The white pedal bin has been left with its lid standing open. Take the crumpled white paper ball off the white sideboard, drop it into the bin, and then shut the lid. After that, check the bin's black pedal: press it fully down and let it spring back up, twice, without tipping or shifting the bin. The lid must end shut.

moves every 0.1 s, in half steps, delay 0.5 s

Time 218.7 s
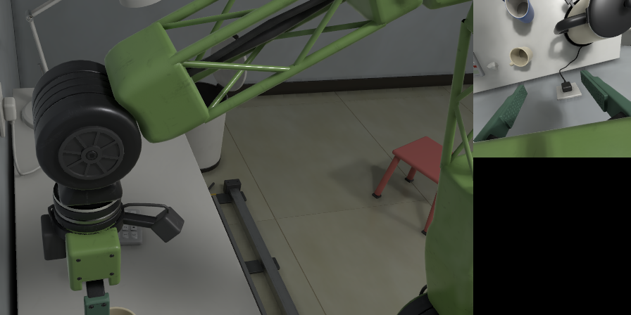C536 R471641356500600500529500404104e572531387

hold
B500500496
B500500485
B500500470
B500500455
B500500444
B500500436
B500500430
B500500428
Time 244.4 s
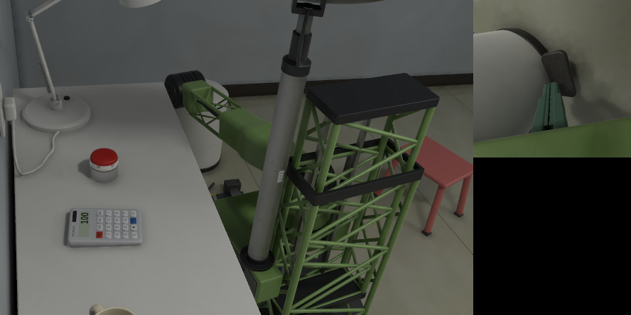C536 R474905791540584536428553455000e487765702

R502536501
R503532503
R503526503
R501522503
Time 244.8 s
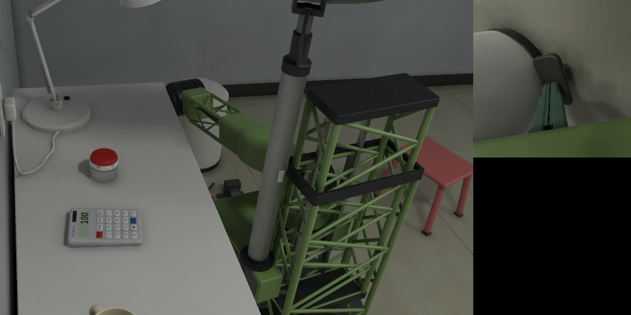C536 R473910792540584536428553455000e488772701

R501518503
hold
hold
hold
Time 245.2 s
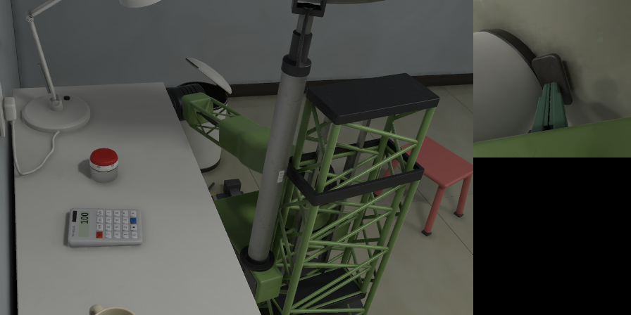C536 R474915792540584536428553455000e488777701

R502500501
R502490501
R500480500
R500472500
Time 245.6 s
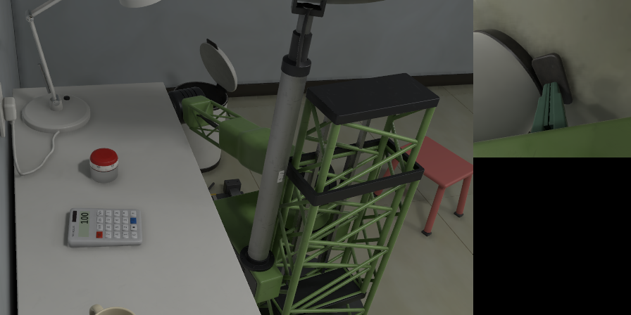C536 R474917792540584536428553455000e488780700

R500472500
R497476501
R498482499
R500484500
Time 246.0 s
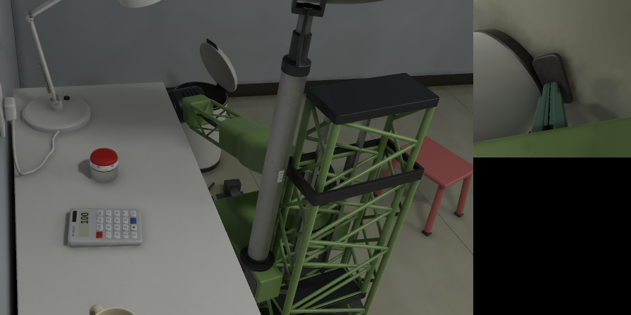C536 R474916792540584536428553455000e488778701

R500486500
R501492498
R500494500
R500496500
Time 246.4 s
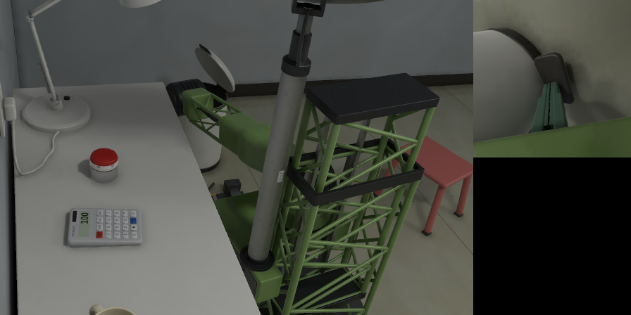C536 R474910792540584536428553455000e488771702

hold
hold
hold
hold
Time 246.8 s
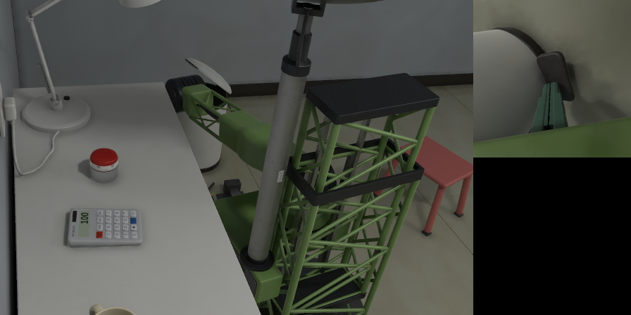C536 R474907792540584536428553455000e487768702

R500508500
R500516500
R500524500
R500524500
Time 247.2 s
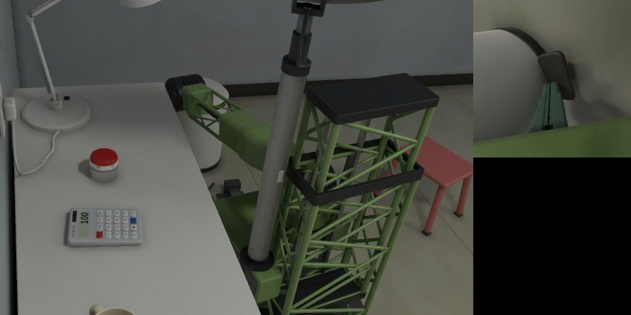C536 R474907792540584536428553455000e487767702

R500528500
R502534501
R502536501
R501534503
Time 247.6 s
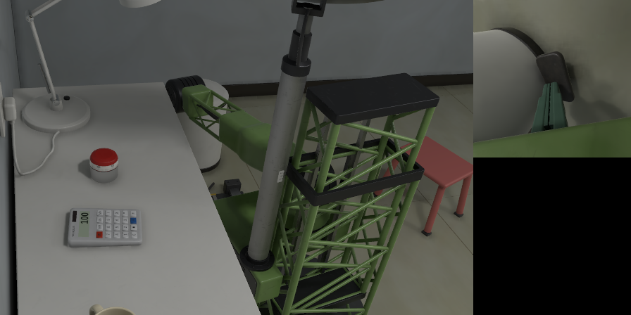C536 R474908792540584536428553455000e487769702

R501530503
R501526503
R501522503
R501518503
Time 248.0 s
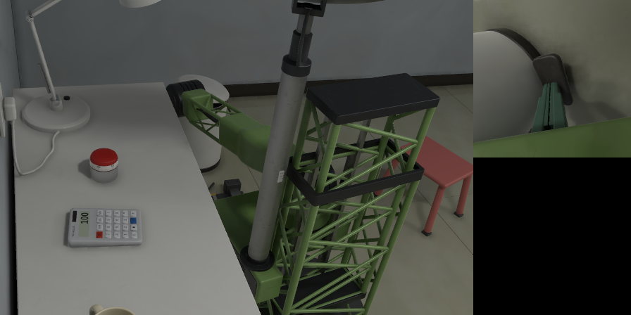C536 R474911792540584536428554455000e488773701

hold
hold
hold
hold
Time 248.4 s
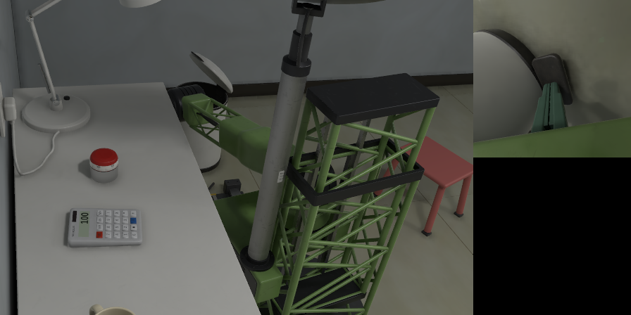C536 R474915792540584536428553455000e488778701

R500494500
R500480500
R500470500
R498466499
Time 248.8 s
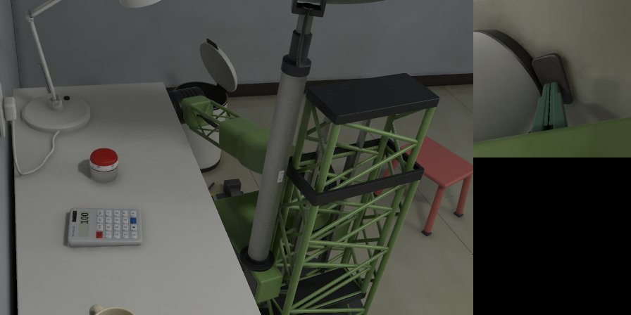C536 R474917792540584536428553455000e488780700

R496458499
R495448496
R486430491
R476418482500502500540
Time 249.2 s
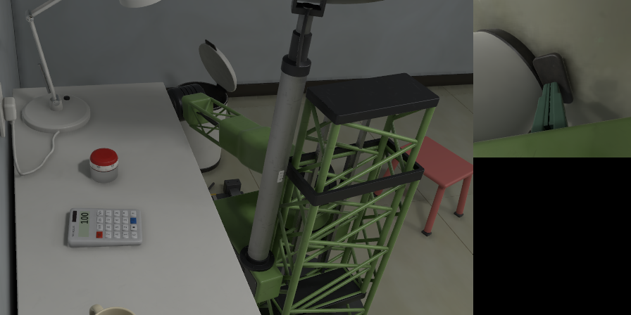C536 R474914792540584536428553455000e488777701

R466412475500502500540
R461416471498500499540
R459418471498500499540
R461424471500500500540
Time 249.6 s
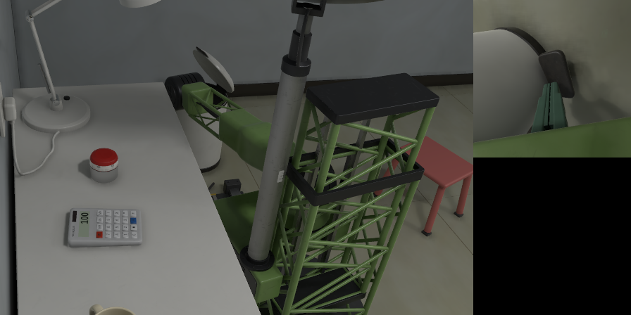C536 R473904791540584536428553455000e487766702

R467438477500500500540
R478458485498500499540
R488480490498500499531
R495492496
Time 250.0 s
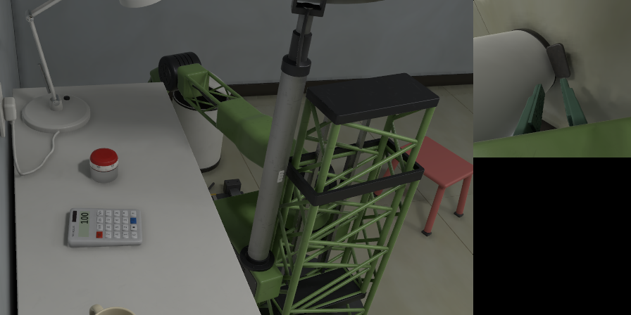C536 R464883785540584536428553455044e480741699

hold
hold
hold
hold
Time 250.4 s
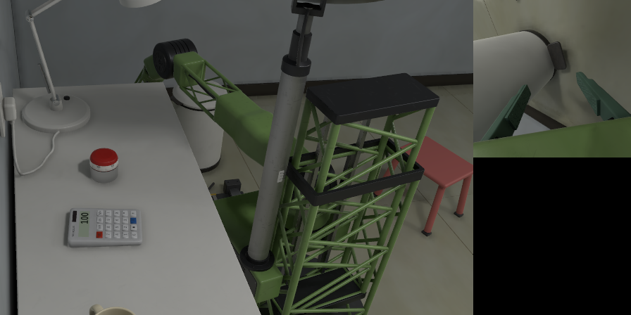C536 R459873781540584536428553455094e476732697

hold
hold
hold
hold
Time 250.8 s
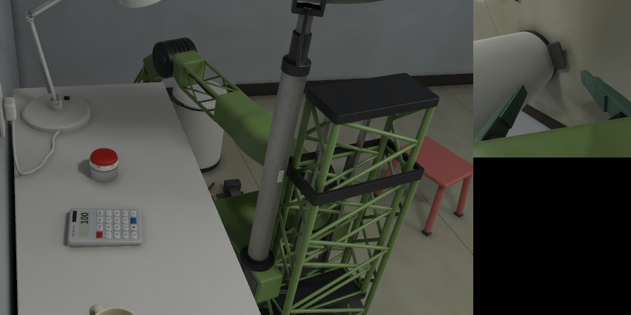C536 R459873781540584536428553455103e476731697

hold
hold
hold
hold
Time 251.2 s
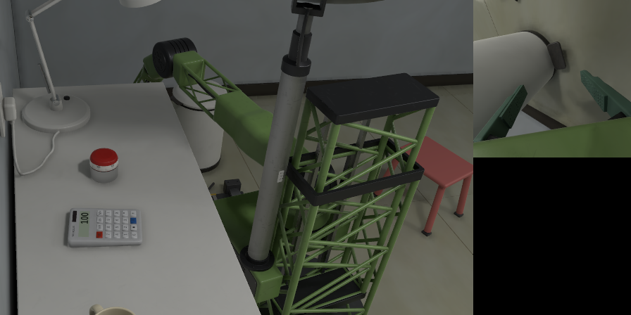C536 R459873781540584536428553455103e476731697

done
